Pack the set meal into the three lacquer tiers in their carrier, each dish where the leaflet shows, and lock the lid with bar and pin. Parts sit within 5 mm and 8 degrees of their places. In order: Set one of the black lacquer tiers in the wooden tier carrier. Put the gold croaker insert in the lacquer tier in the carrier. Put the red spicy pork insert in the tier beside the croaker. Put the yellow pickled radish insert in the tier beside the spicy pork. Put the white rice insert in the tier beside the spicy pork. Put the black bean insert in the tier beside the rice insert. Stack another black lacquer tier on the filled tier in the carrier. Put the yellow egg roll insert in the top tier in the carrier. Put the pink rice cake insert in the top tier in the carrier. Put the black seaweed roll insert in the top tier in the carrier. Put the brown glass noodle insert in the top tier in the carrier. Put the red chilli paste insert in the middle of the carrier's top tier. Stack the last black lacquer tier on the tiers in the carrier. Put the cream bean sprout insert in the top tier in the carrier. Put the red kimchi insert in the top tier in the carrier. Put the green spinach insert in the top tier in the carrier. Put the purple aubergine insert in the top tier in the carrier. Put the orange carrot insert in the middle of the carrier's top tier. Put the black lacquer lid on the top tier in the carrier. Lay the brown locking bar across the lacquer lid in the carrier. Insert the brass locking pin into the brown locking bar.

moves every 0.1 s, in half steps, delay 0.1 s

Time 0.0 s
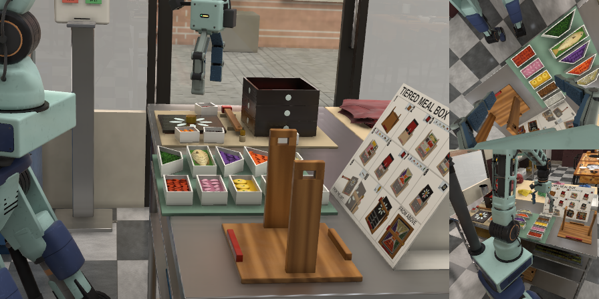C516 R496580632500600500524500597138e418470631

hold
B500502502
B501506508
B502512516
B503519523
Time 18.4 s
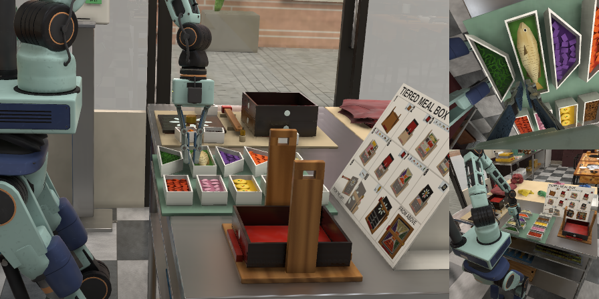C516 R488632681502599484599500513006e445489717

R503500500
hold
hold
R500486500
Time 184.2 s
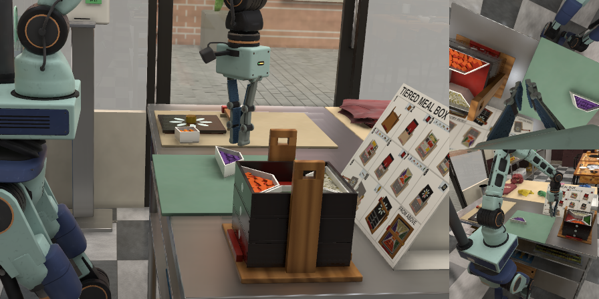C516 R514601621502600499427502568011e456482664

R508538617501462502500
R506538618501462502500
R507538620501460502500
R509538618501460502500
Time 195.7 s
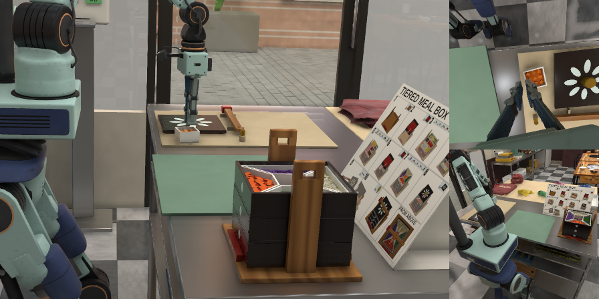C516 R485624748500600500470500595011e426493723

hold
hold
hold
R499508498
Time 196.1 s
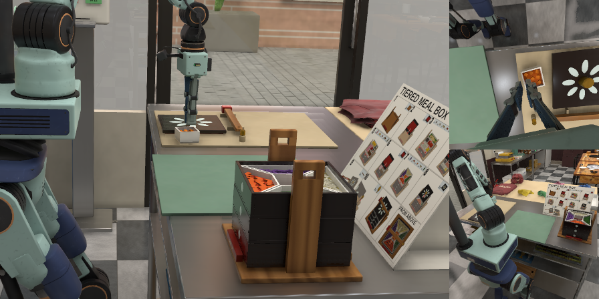C516 R485624749500600500470500595011e426494723

R500516497
R502524499
R502526499
R500522500
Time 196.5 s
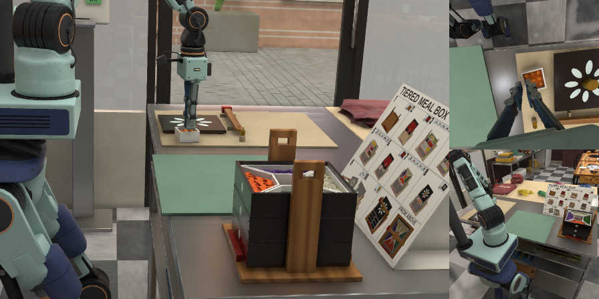C516 R485628748500600500470500595011e428495724

R499518498
R500510500500498500500
hold
hold
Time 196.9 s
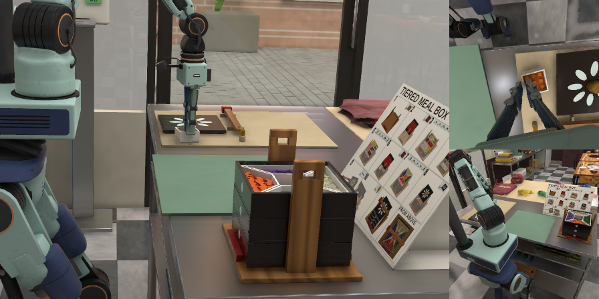C516 R485631748500600500469500595011e429497725

R500500500500500500489
R500498500
hold
hold
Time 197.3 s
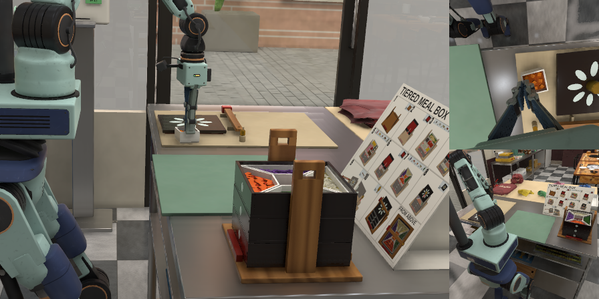C516 R485631748500600500469500595002e429497725

hold
hold
R500484500
R500466500
R500438500
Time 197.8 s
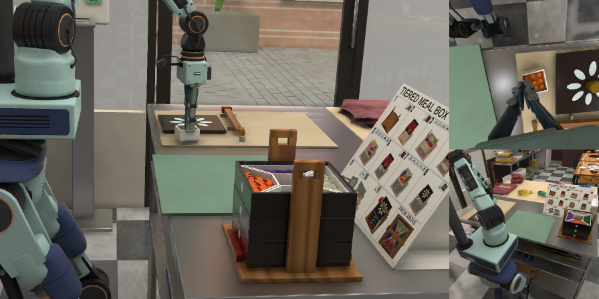C516 R485629748500600500469500595002e429496725

R501424492
R511432452498502501500
R519458406498504501500e500462450
R523472380500504500500e510462443
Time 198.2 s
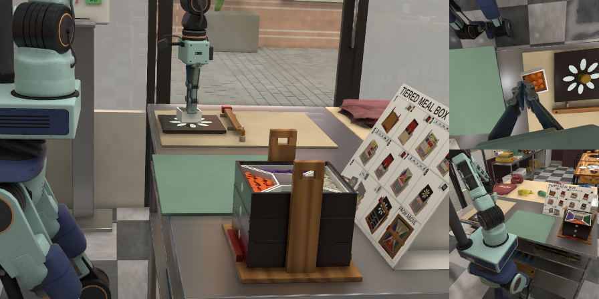C516 R486615741500600500470500595002e425488717

R522474373500504500500e513464440
R523476375498504501500
R525478376
R523478375497502500500
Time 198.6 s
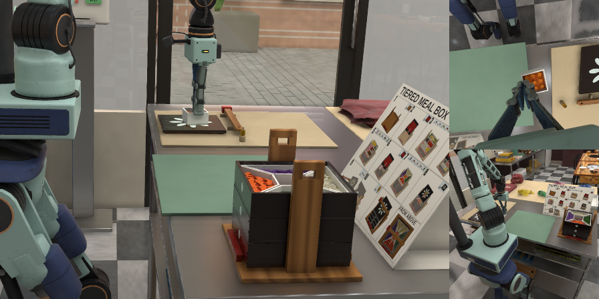C516 R491610714500600501472499596002e428480704

R525478371497504500500
R524478372e516486455
R523478375498504501500e516490461
R525476374e518494461
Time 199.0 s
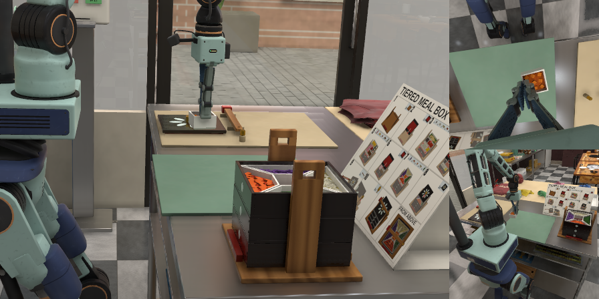C516 R496605687500600501474499597002e431476692

R524476372e522496463
R523478375498504501500
R525478374
R524480372497504500500
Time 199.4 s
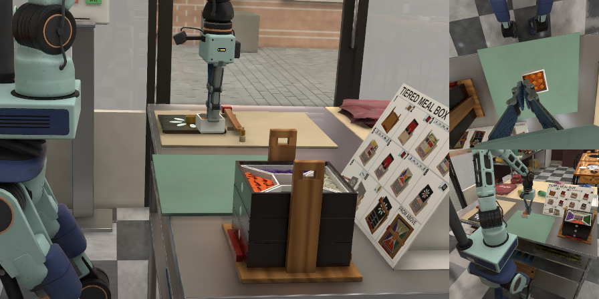C516 R500600659499600501477499597002e436475683

R522480376
R523478375499502498500e544516469
R525478376500504500500e552520469
R523478375e554524462
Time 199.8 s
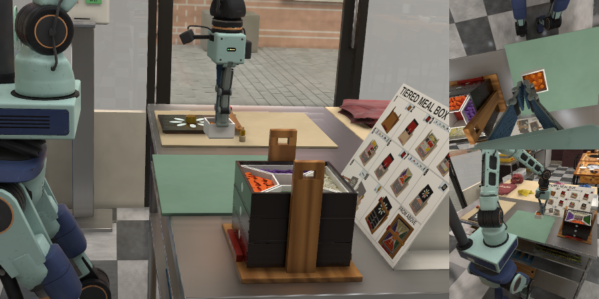C516 R505595631500600501479499598002e445477676

R523480375497504500500
R525480374
R526482375499504498500
R531486374
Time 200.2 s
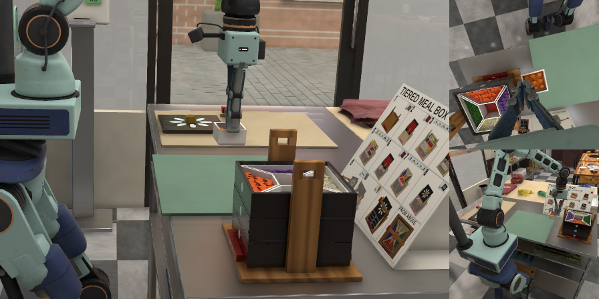C516 R510590604499600500481500598002e457483666

R540492377500504500500e560556427
R559500388499504498500e565570426
R578508404499504498500
R588512427499504498500
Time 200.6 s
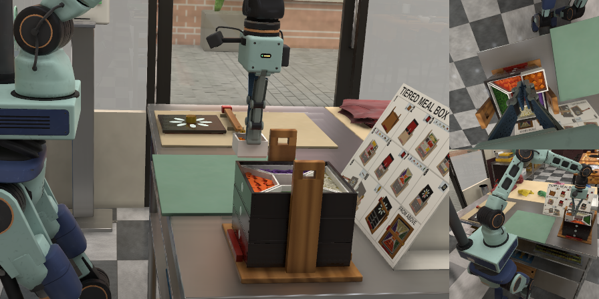C516 R521589578499600501484499599002e470495649

R587514449498504497500
R570512470498504497500
R546508485
R522502493
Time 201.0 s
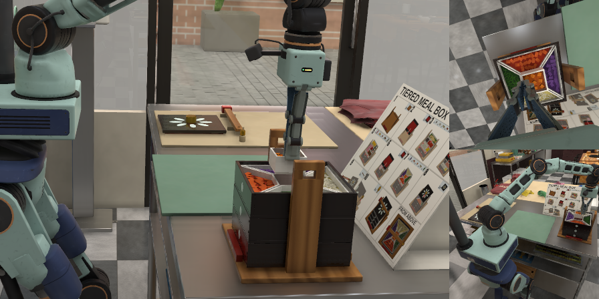C516 R537592568498600500487499599002e479513634

R507498500
hold
hold
hold
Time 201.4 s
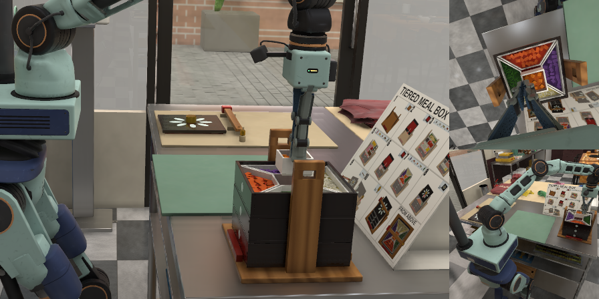C516 R539592568500600500487500599002e480515632

hold
R500506503
R500514503502500499500
R501518502
R502518499
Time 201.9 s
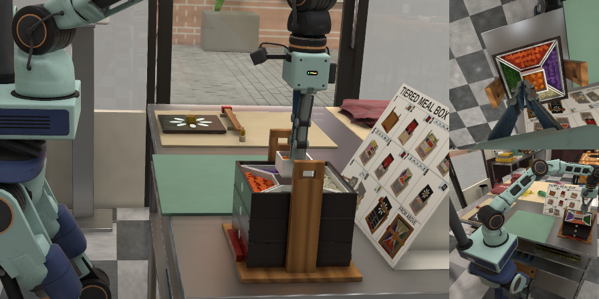C516 R539594568500600500487500599002e480515633

R501518502
R500520503499500498500
R500526503493500498500
R500530503489500498500
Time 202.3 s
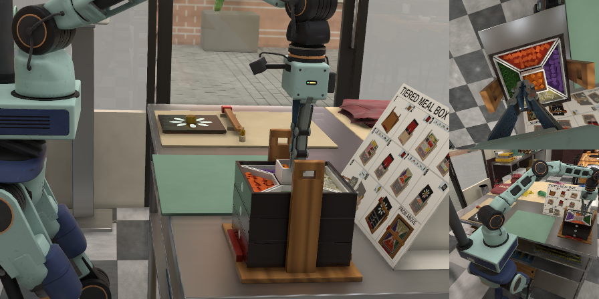C516 R539598568500600500487500599002e481516633

R500524503490500500500
R498518501492500499500
hold
hold
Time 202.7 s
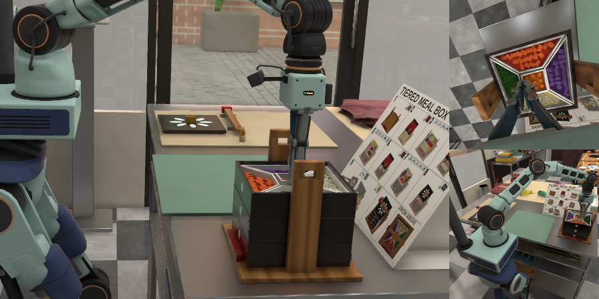C516 R539603569501600493487507599002e482514638

hold
hold
hold
R500500500500500500510
R500500500500500500505
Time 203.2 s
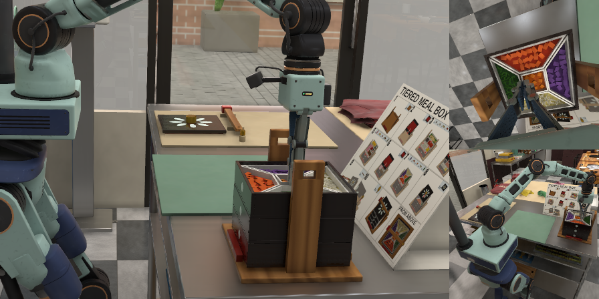C516 R538603569502600493487508599002e482514639

hold
hold
R500494500
R500480500
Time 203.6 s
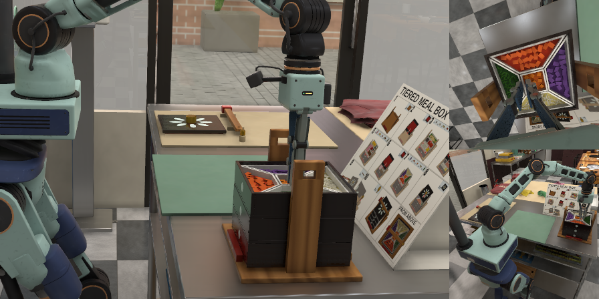C516 R538603569502600493487508599011e482514639

R483468510e492476519
R452464529
R425468554501500502500
R412476576
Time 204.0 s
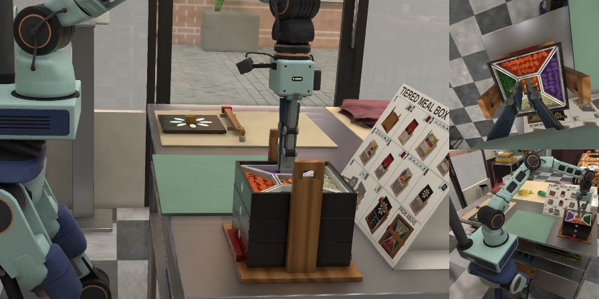C516 R532597573502600493487508599011e479508643

R424490595
R441498612501498502500e446438581
R457504622e452452579
R469510628502500503500e452462573
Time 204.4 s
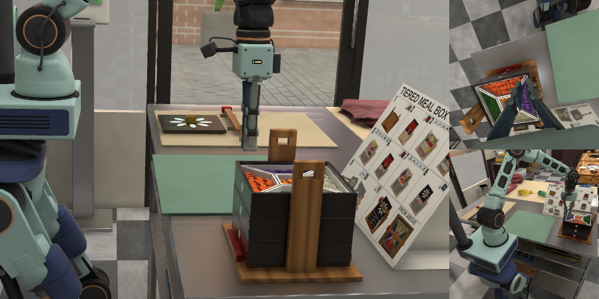C516 R517595595502600493486507599011e467491660

R474514632e450468567
R477516630e451474562
R479518626501500502540e454480555
R479520626503498500540e456484551
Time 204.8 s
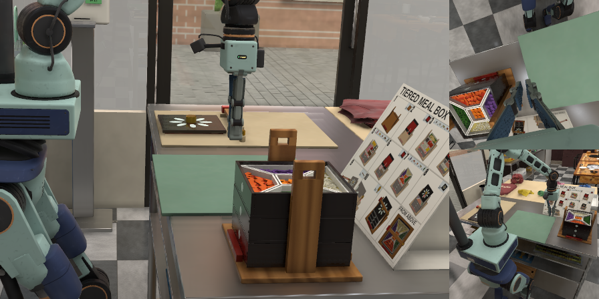C516 R511598623502600494487506599011e455483675

R479520631504498502540
R479518628501500502532
R479520626501500502500
R479520628
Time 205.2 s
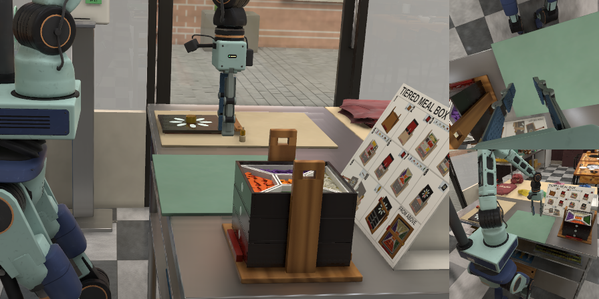C516 R507603651501600495486506599054e445480686

R481520627503500500500e467502542
R479520628e469506546
R477520630503498500500e470508547
R478520627e473512548
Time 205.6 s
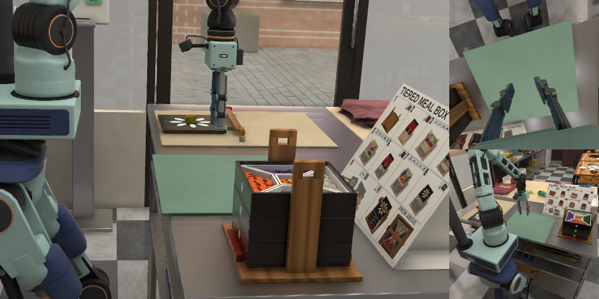C516 R502607679501600495486505599054e438480696

R479520626503500500500e476516545
R479520628e478518547
R479522628504500499500e477522550
R479522626e480526550
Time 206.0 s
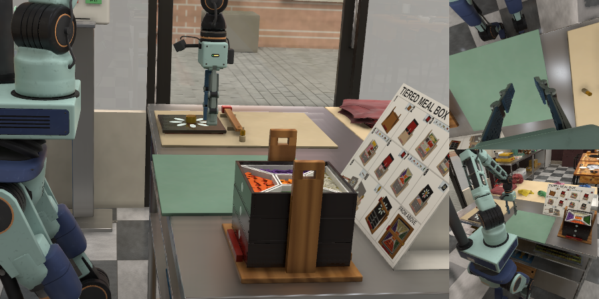C516 R498611707501600496486504599054e432483707

R479520626e480530550
R479520628504498502500e480534550
R479520626
R478520627
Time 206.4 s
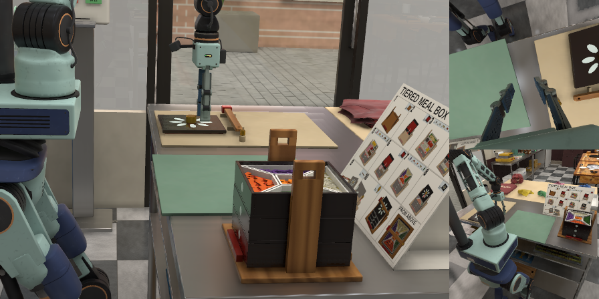C516 R493616734500600497485503599054e427490719

R477520630
R479522628503500500500
R481522624504500499500e489554548
R481520624e489558546
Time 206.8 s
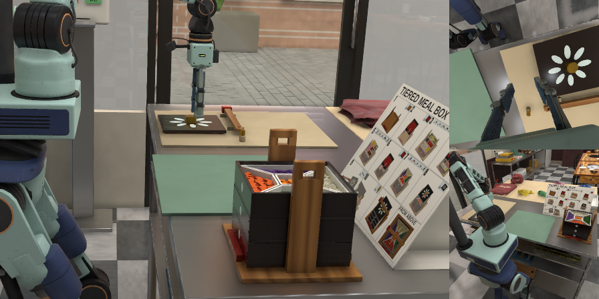C516 R489620763500600498485502599054e424500730

R481518622e496560541
R484518612503500500500e502560536
R488516587e505548526
R493510558e504532515
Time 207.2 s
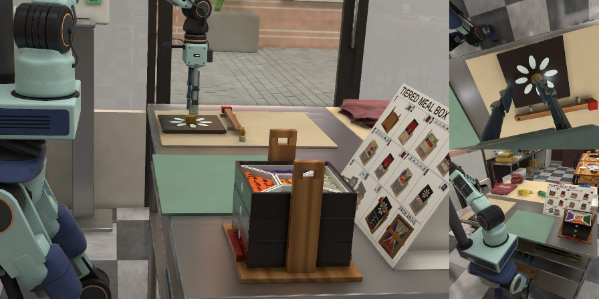C516 R485624788500600498485501599054e423514740

R498504531
hold
R501500502
hold
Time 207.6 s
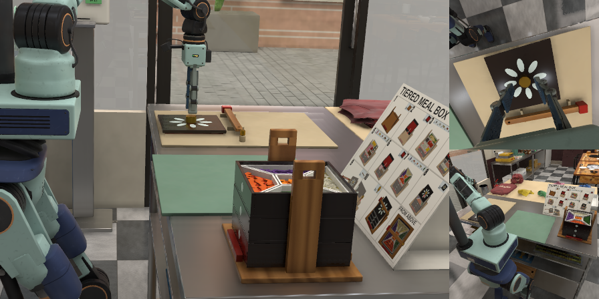C516 R484625794500600499485501599054e424520742

hold
R501508502
R501520502503498500500
R501528502
R500528500
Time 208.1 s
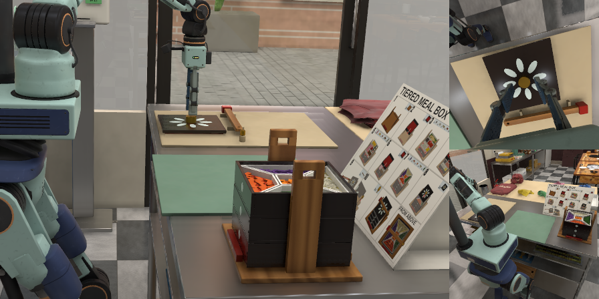C516 R484627794500600500484500599054e424520742

R500526500
R500522500
hold
R500502500
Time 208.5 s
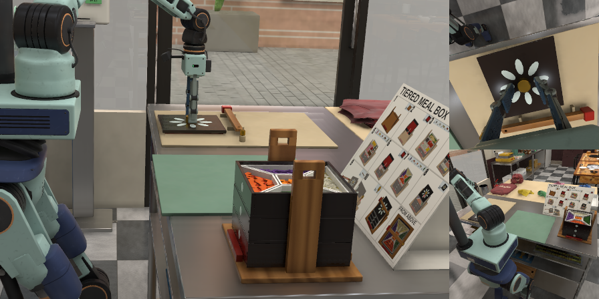C516 R484633794500600501484499599054e425523743

R500500500500500500464
hold
hold
hold
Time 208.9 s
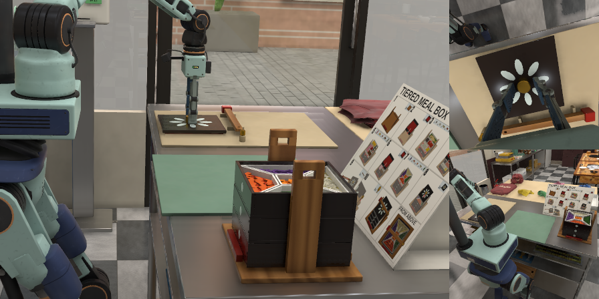C516 R484633794500600501484499599043e425523743

R500500500
hold
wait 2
R500484500
R500466500
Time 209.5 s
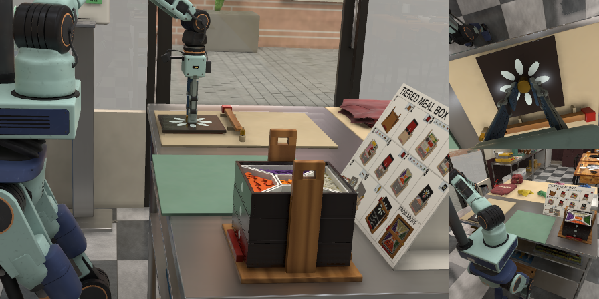C516 R484633794500600501484499599031e425523743

R502436499
R502418489500502500500
R503432448500512500500e475442474
R504460402500524500500
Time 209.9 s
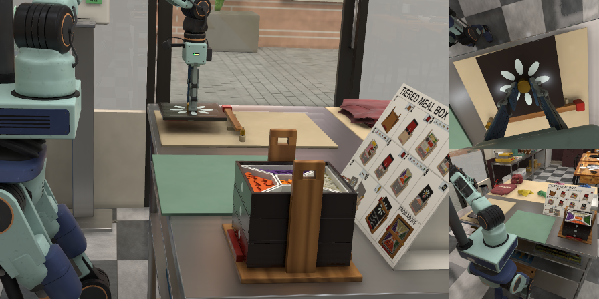C516 R484621793500600501484499599031e424516740

R506476375500528500500
R508478371498526501500
R508482371496526501500e492446459
R508482371497526500500e493452458
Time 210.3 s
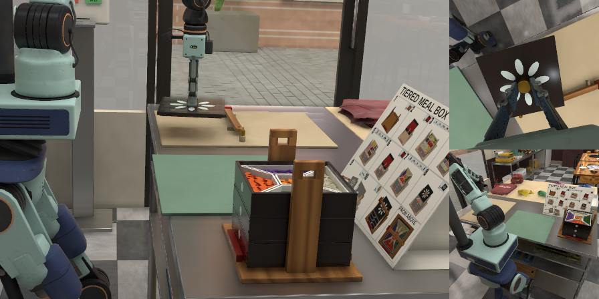C516 R485615769500600502503498600031e419500731

R509480368497526500500e498452454
R509480368498526501500e504456452
R509480368498526501500e507460452
R509480368498526501500
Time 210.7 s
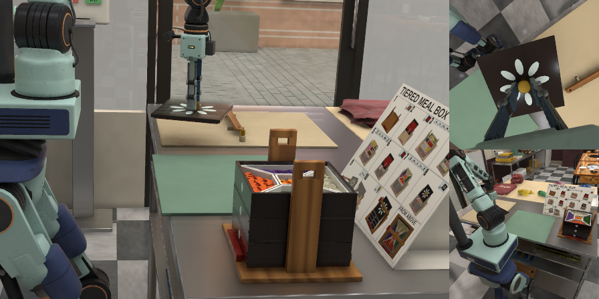C516 R487611741500600502523498597031e419489720

R510480367497528500500
R510482370497528500500
R510482370498526501500e514476455
R510480367498526501500e516480458
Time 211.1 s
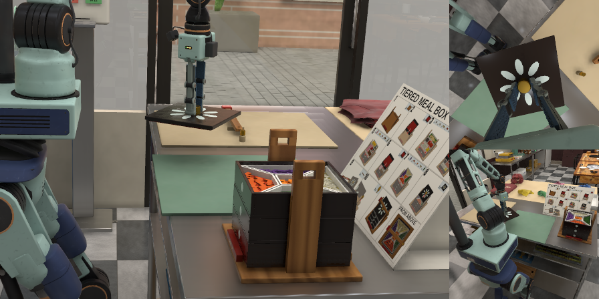C516 R488608712500600501542499591031e421481709

R510480370497526500500e517482460
R510480370497526500500e520484460
R510480370497526500500e525490464
R510480367498526501500e529494466
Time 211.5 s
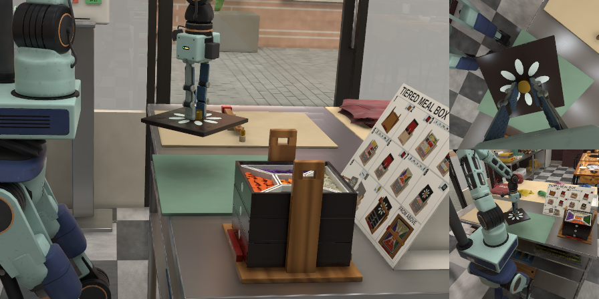C516 R490604684500600501559499581031e425477699

R509480368498526501500e535498466
R509478368497526500500e537500470
R506476368497526500500e540502470
R503474368497526500500e543504468
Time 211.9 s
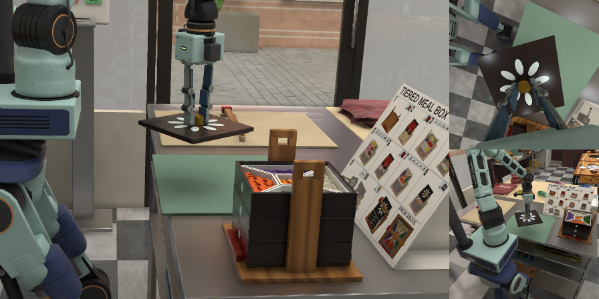C516 R491600656500600502574499568031e432476691

R499472368497528500500e546508465
R499472373500528500500e551512464
R503474370499526498500
R508478371497524500500
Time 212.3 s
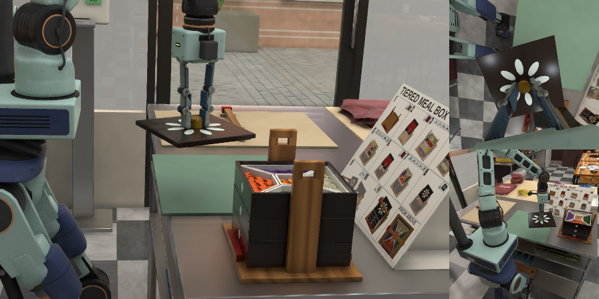C516 R491594627500600502586499551031e442477682

R517486372498522501500
R525494374498518501500
R533502370497516500500e580552427
R535508374499516498500e576558421
